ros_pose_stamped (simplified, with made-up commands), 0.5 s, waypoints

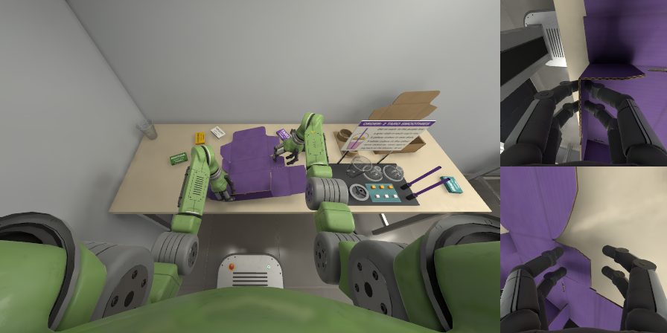R 604 -163 83, 0 33 -95, -1 -95 -33, 57, tips 19 -37 147, 18 36 147, -18 37 147, -18 -36 146. L 403 95 68, -21 -30 -93, 98 -8 -20, 0, tips 18 6 145, 18 -6 145, -18 -6 146, -18 7 146. Base. Head 0 57. Camera 103 -1 784, 54 0 -84, 0 -100 0
right_pose: {position: {x: 0.6041, y: -0.1632, z: 0.0826}, orientation: {x: -0.986, y: 0.005, z: 0.000, w: 0.165}}
right_gripper: {position: 0.0574}
right_thumb: {thumb_x: 0.0186, thumb_y: -0.0370, thumb_z: 0.1467}
right_index: {index_x: 0.0184, index_y: 0.0363, index_z: 0.1470}
right_middle: {middle_x: -0.0184, middle_y: 0.0373, middle_z: 0.1465}
right_ring: {ring_x: -0.0184, ring_y: -0.0363, ring_z: 0.1463}
left_pose: {position: {x: 0.4026, y: 0.0946, z: 0.0675}, orientation: {x: 0.710, y: 0.679, z: -0.183, w: 0.035}}
left_gripper: {position: 0.0000}
left_thumb: {thumb_x: 0.0185, thumb_y: 0.0060, thumb_z: 0.1450}
left_index: {index_x: 0.0184, index_y: -0.0062, index_z: 0.1453}
left_middle: {middle_x: -0.0184, middle_y: -0.0057, middle_z: 0.1461}
left_ring: {ring_x: -0.0184, ring_y: 0.0067, ring_z: 0.1458}
base: {forward: 0.0000, left: 0.0000, turn_left: 0.000}
head: {pan: 0.001, tilt: 0.995}

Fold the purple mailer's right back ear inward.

right_pose: {position: {x: 0.6039, y: -0.1083, z: 0.1051}, orientation: {x: -0.989, y: 0.004, z: 0.000, w: 0.150}}
right_gripper: {position: 0.0578}
right_thumb: {thumb_x: 0.0186, thumb_y: -0.0372, thumb_z: 0.1467}
right_index: {index_x: 0.0184, index_y: 0.0366, index_z: 0.1470}
right_middle: {middle_x: -0.0184, middle_y: 0.0370, middle_z: 0.1465}
right_ring: {ring_x: -0.0184, ring_y: -0.0367, ring_z: 0.1464}
left_pose: {position: {x: 0.4020, y: 0.0949, z: 0.0659}, orientation: {x: 0.709, y: 0.679, z: -0.188, w: 0.036}}
left_thumb: {thumb_x: 0.0184, thumb_y: -0.0180, thumb_z: 0.1300}
left_index: {index_x: 0.0184, index_y: 0.0318, index_z: 0.1160}
left_middle: {middle_x: -0.0184, middle_y: 0.0344, middle_z: 0.1151}
left_ring: {ring_x: -0.0184, ring_y: -0.0305, ring_z: 0.1201}
base: {forward: 0.0000, left: -0.0002, turn_left: 0.000}
